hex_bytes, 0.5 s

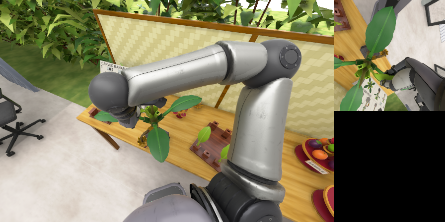R -101 310 240, 7 55 83, -32 80 -50, 7, tips 12 25 105, 18 43 106, 4 45 103, -10 44 102. Base. Camera 743, 0 79 62, 100 0 0

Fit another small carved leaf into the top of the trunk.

A288175CA7C486B848B0B7FF7D17FE7FE8A07F480088E81680089D7FE800800800
